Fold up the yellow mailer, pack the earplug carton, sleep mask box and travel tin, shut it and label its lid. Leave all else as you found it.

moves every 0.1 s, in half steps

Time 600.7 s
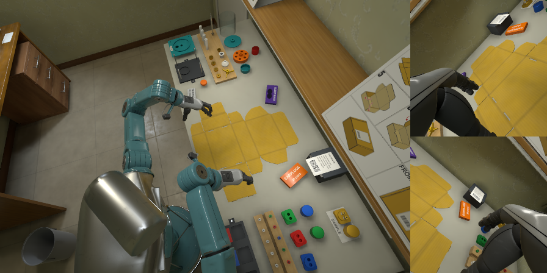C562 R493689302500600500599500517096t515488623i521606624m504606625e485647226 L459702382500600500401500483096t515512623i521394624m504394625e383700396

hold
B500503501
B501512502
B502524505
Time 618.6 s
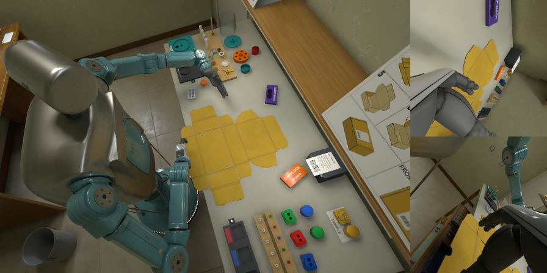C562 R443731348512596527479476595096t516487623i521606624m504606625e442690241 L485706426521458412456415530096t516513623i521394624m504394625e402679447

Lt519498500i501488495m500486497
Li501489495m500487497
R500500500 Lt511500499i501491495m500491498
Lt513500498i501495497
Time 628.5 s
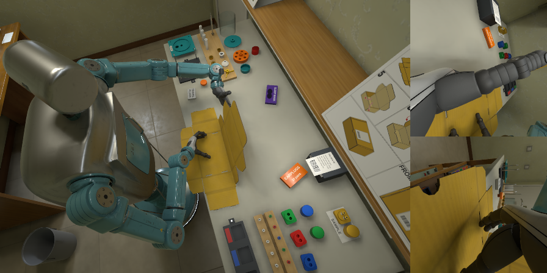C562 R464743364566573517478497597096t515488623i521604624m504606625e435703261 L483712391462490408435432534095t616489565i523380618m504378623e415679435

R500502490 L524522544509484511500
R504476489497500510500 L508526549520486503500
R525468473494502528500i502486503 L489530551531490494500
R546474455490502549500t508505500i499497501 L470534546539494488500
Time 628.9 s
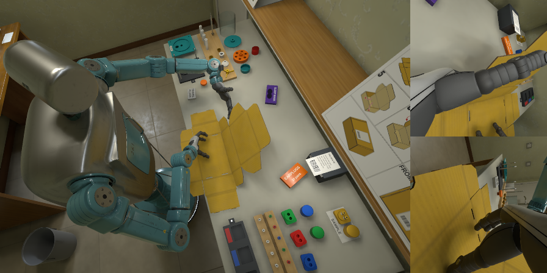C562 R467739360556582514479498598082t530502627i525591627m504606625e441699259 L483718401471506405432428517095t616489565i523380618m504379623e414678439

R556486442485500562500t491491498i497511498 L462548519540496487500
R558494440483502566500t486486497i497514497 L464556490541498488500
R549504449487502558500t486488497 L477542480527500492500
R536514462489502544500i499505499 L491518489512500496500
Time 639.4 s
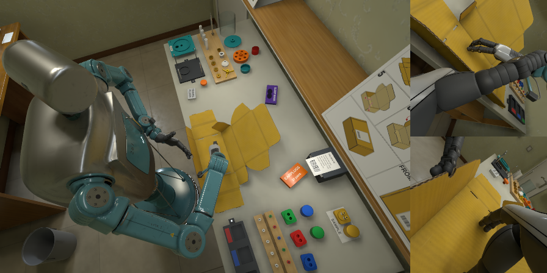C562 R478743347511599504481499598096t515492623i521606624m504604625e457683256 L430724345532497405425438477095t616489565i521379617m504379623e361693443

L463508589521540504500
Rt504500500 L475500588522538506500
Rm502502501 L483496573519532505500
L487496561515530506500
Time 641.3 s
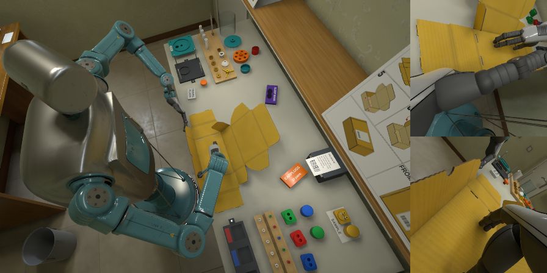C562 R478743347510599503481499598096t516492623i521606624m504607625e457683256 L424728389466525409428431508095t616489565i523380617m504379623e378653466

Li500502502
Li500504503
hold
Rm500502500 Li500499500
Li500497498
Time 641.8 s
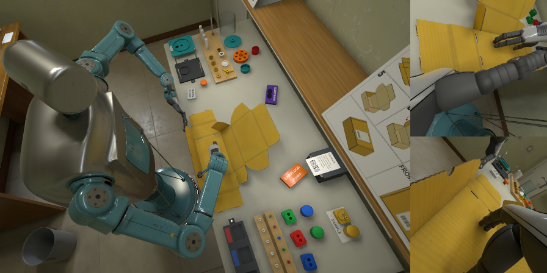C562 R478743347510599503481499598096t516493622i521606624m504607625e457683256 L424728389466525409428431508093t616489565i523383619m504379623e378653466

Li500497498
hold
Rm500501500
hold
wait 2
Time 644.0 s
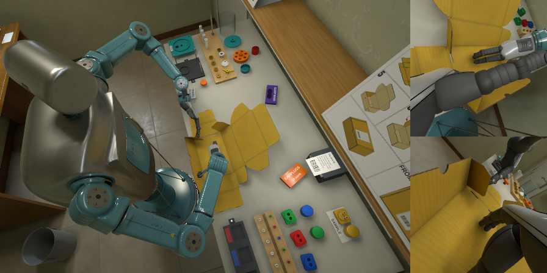C562 R477743347510599503481499598096t516492622i521606624m504607625e457684256 L441721377460525412429431513095t616489565i523380618m504379623e399652461

L478502553500480500500
Rm501498500 L471506545500484500500
L479506529
Rm501498501 L493504511500496500500
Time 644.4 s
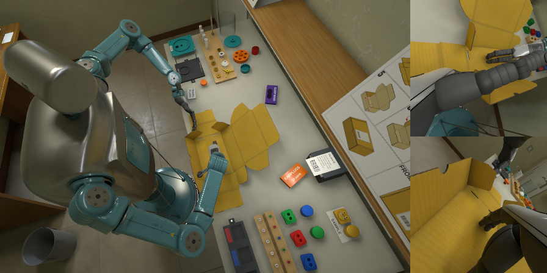C562 R477743347510599503481499598096t516492622i521606624m504607625e457684256 L437722385468525408428431506095t616489565i523380617m504379623e387651465

hold
hold
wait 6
Rm501497501
hold
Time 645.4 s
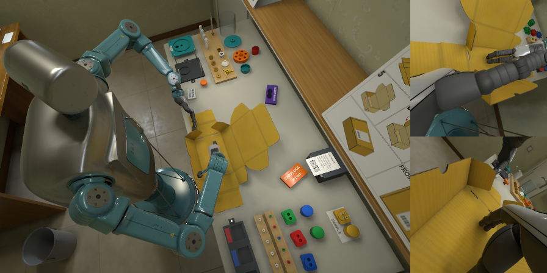C562 R477743347510599503481499598096t516492622i521606624m504607625e457684256 L437722385469525408428431505095t616489565i523380617m504379623e387651465

R498500494 L505492506504512492500t486511522i498514507m500515503
R499458496 L510474523517538469500t460520543
R499412496498502501500t499498501 L514458535526560449500t430521550m500511501e508464504
R497388490498504504500t499496501m499501500 L515454536529568440500t414512535e510462503
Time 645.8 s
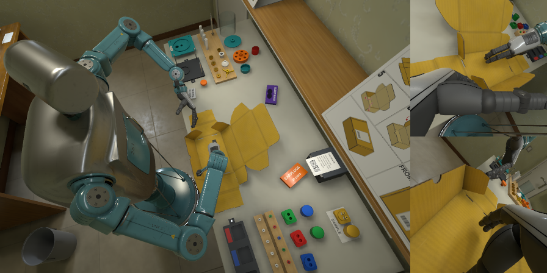C562 R477734346510599502481500598096t517492623i521606624m505604626e459680254 L438718389455542421418445517096t577509607i521393624m504393626e388648466

R491400469497510512500m499502499 L522458521528570438500e523468497
R485428438497522525500t499498500 L537470492526570439500
R480454412495532536500 L549480459525568440500
R476470397495536539500 L561492432522566443500
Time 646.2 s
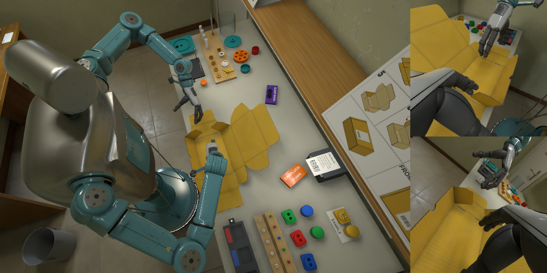C562 R474718334494600500496500600096t515488623i521606624m504606625e458673243 L445712390451576457418476553096t516512623i521394624m504394625e397643463

R474478394493536541500 L568498417518564445500
R474482394495536542500 L568502412517562447500e600496440
R474482394494538545500 L568504412516560445500e594496432
R471484394493542546500 L565506414516560445500e585496430
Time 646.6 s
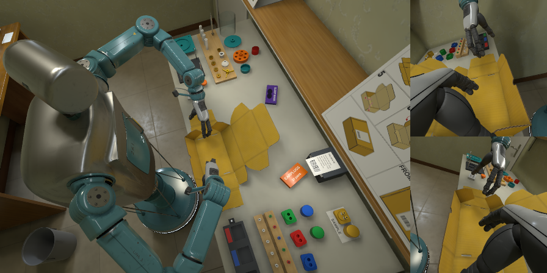C562 R467713312465594502522506597096t515488623i521606624m504606625e448664224 L460713373473595487445496584096t515512623i521394624m504394625e417642451

R464492401492548552500 L558518422515556451500
R454504424494560561500 L544546443511542461500
R447514445494568568500 L526574465506526475500
R442522461494570570500 L510592487
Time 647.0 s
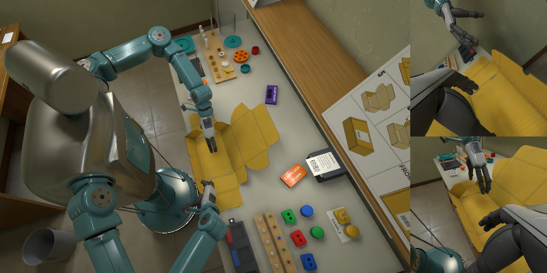C562 R456712296433572521553527580096t515488623i521606624m504606625e435652211 L471722361499600500474500597096t515512623i521394624m504394625e429648438

R441526470495572569500 L503594498e504552476
R438528472495572569500 L498588501
R446524473494560558500 L498574501
R471514485496534534500 L498558501
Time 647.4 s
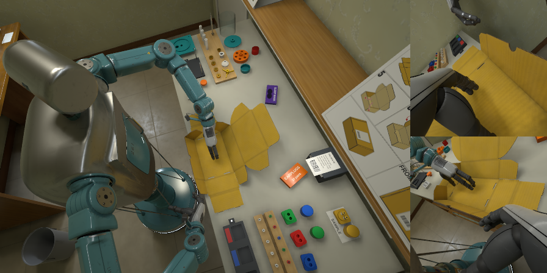C562 R444716291426538555565559548096t515488623i521606624m504606625e427643206 L471740360500600500475500597096t515512623i521394624m504394625e429659434

L501540502
hold
L498520504504500502500
R503502500 Lm499499502
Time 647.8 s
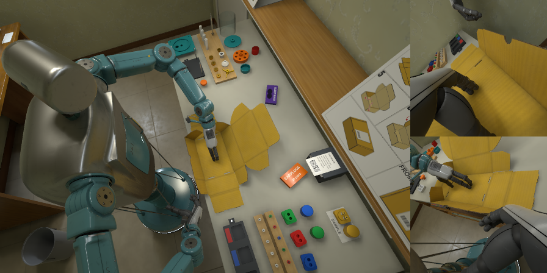C562 R442716291427534559565562544096t515488623i521606624m504606625e427642206 L472743360501600498475503597096t515513623i521394624m505395624e428662433

Lm498498502
hold
hold
Lt500499500m498497502
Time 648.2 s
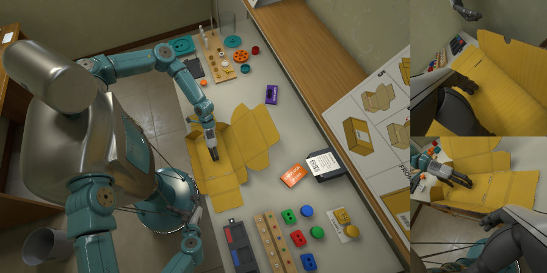C562 R442717291427534559565562545096t515488623i521606624m504606625e427643206 L472743360502600497475503597096t515513623i521394624m505395625e428662433

R504500499
hold
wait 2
Lm497497501
Rt517502500i501511495m500513497
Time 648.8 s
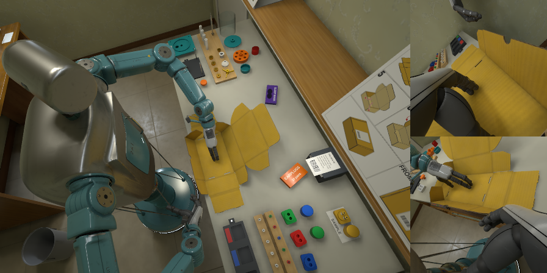C562 R443716291427534558565562545096t515488623i521606624m504606625e427643206 L472743360502600497475504597096t515512623i521394624m505394626e428662434

Rt518502500i502514494m500514497
Rt517502500m500512498 Lm497497500
Rt512501499m500507499
Rt512500498 Lm497496500
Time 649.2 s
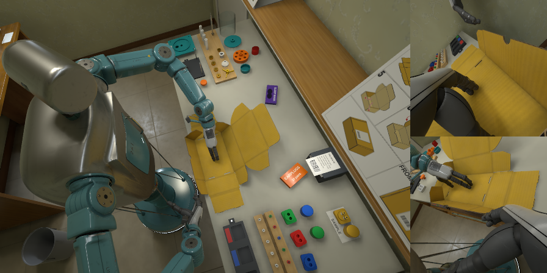C562 R443716291427534558565562545096t536490623i523620618m504622622e427643206 L472743360502600497475503597096t515512623i521394624m504394625e428662434

Rt516500497 Lt501498500
Rt516500496
Rt516501495
Rt517501494 Lt501497501
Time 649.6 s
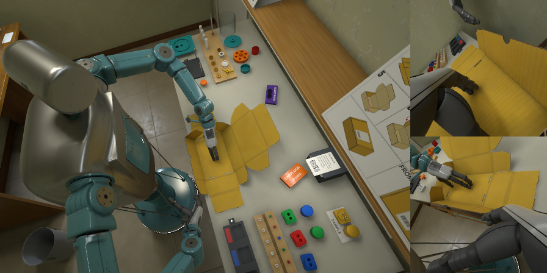C562 R443716291427534558565562545096t555490618i523620618m504623622e427643206 L472743360502600497475503597096t515512622i521394624m504393625e428662434

Rt516502493 Lt501496501
Rt515502493 Lt501495501
Rt514503492
Rt513503492
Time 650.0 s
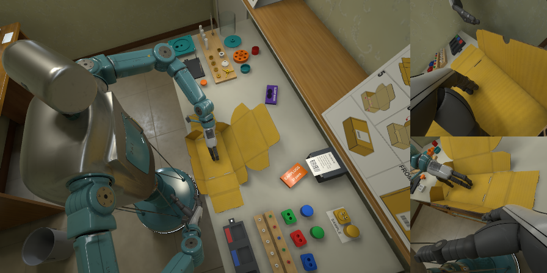C562 R443716291427534558565562545096t575493609i523620618m504623622e427643206 L471743360502600498475503597096t515511623i521394624m504393625e428662434

Rt513503492
Rt511503493 Lm497499501
Rt511504491
Rt512504489
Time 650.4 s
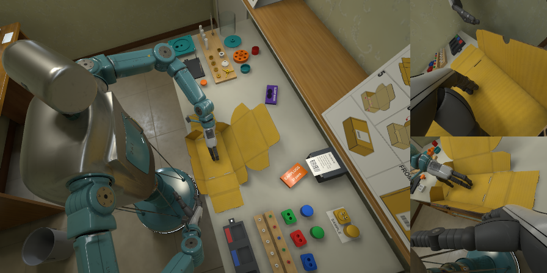C562 R443716291427534558565562545096t590497599i523620618m504623622e427643206 L471743360502600498475503597096t515511623i521394624m504393625e428662434

Rt511504489 Lt501496501
Rt510504490
Rt509505489
Rt509505489 Lt502496501m498499501
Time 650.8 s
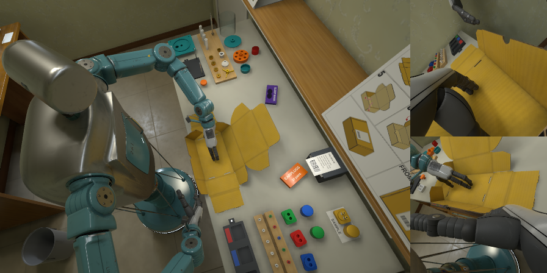C562 R443716291427534558565562545096t604502585i523620618m504623622e427643206 L472743360502600498475503597096t515511622i521394624m504393625e428662434

Rt508506488
Rt507505489
Rt507505488
Lm497500501
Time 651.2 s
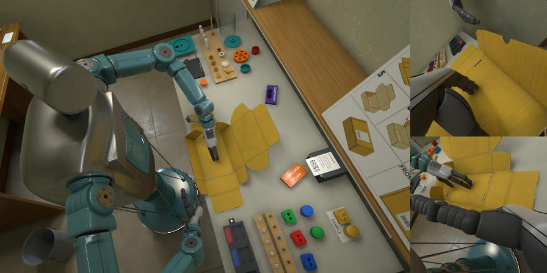C562 R443716291427534558565562545096t614509570i523620618m504623622e427643206 L472743360502600498475503597096t515511622i521394624m504393625e428662434

hold
hold
hold
hold
R505530514501508507500
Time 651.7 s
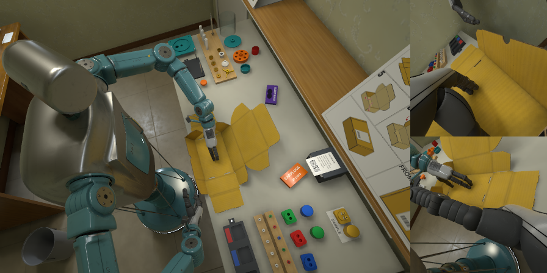C562 R443717291427534559565562544096t616511565i523620618m504623622e427643206 L472743360502600498476503597096t515511622i521394624m504393625e428662434

R512558529501514514500
R520562535502516519500
R530546535501514517500 Lm498500501
R543514535500510510500
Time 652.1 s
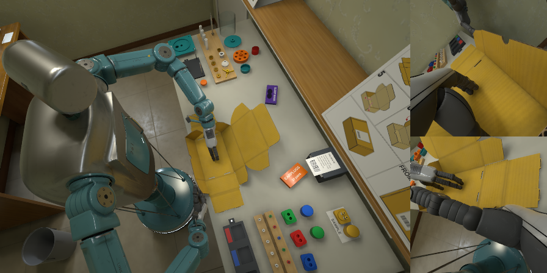C562 R447727299430524567561569539096t616511565i523620618m504623622e430656210 L472743360502600498475503597096t515511622i521394624m504393625e428662434

R555482538500504503500
R554468547499498498500e533518523 Lm498501501
R542470558499492498500e540522529
R523480566500482500500e545532539
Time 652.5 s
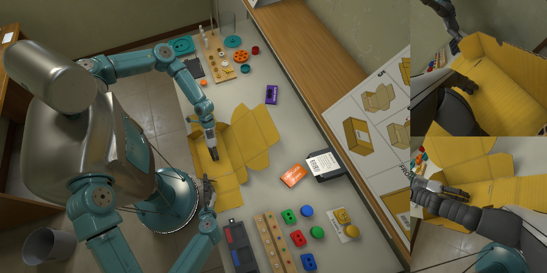C562 R457722309427525564559570540096t616511565i522620618m504623622e437661215 L472743360502600498475503597096t515511622i521394624m504393625e428662434

R503490566500474500500i503501499
R480504559502470499500i504502499 Lm498501502
R464516548502474499500
R471516528501484502500i499500500m501500499
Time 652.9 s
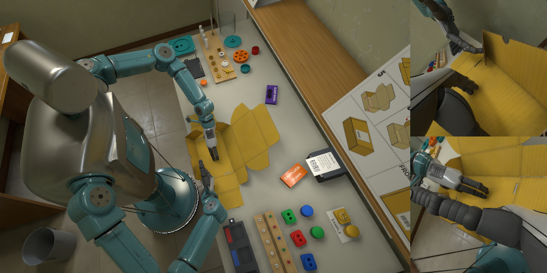C562 R452723320417525549551569551096t616511565i525622616m504624622e444669224 L472743360502600497475503597096t516511622i521394624m504393625e428662434

R492506506501496502500i498498501m501499499 Lt501496501
R520492477500510500500
R535484453500522500500m500498501 Lm497501501
R528490435500526500500m499498502
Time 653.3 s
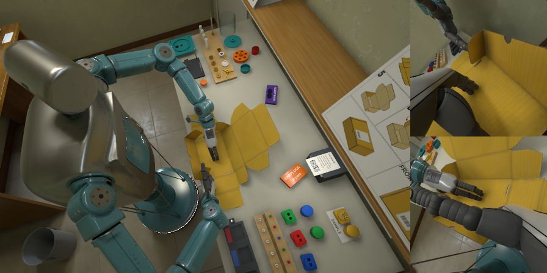C562 R455721314422525557555569546095t616511565i523620617m505623621e442667221 L472743360502600497475503597096t516511622i521394624m504394625e428662434

R521502426500526500500m499500501
R544506433500522500500
R576506448500518500500 Lt501496501
R600504463497514500500
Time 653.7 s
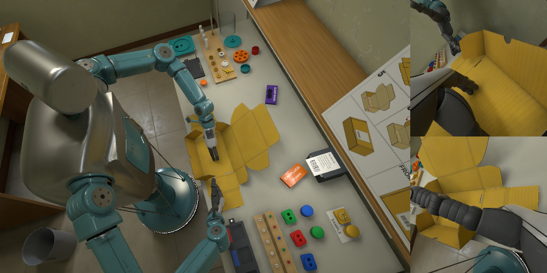C562 R467722302431525568562569537096t616511565i523620617m504623622e437661215 L472743360502600497475503597096t515511622i521394624m504394625e428662434

R609504474497510500500
R614506490496508498500
R614510510e557532560
R610514528498502497500e565532574
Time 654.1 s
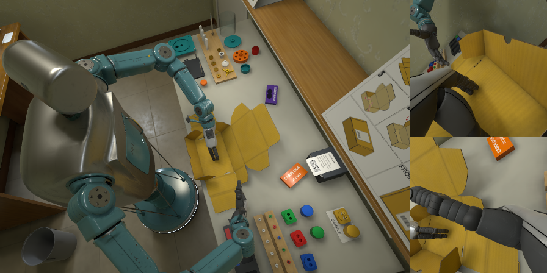C562 R490723301435527571564569533096t616511565i523620617m504623622e445667223 L472743360502600498475503597096t515511622i521394624m504394625e428662434

R599520543498502497500e564530582
R564532557 Lm498500502
R529538566498502497500
R507530545
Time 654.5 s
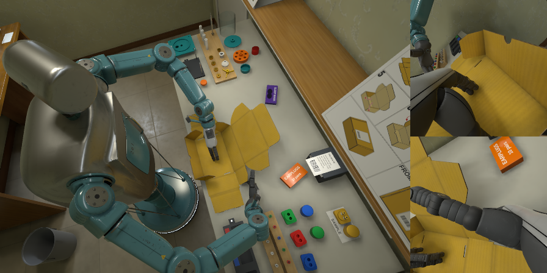C562 R501729313435529571566569532096t616511565i523620617m504623622e456673239 L472743360502600497475503597096t516511623i521394624m504394626e428662434

R503512518
hold
Lm498500501
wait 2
Lm498500500
R502504499
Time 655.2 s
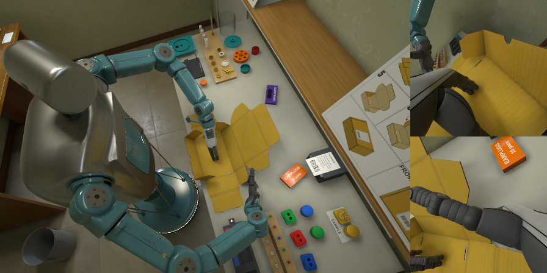C562 R501729314436530571566568531096t616511565i523620617m504623622e456674240 L472743360502600497475503597096t515511623i521394624m504394626e428662434

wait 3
Rm500501500
hold
Lm498501502
Rm500501499
Rm500501498
hold
Rm500501500
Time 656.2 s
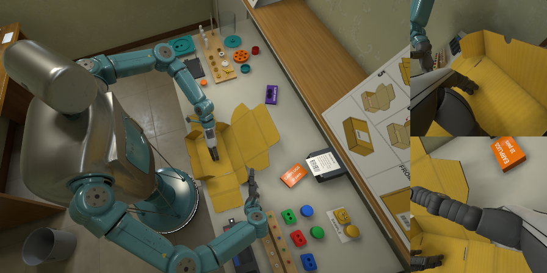C562 R501730314436530571566568531096t616511565i523620617m504624621e456674240 L472743360502600498475503597096t516511623i521394624m504394625e428662434

R497498500500502500500m500500501
R472486499496506498500 Lt500496500
R444472500492512496500
R430464511488520494500
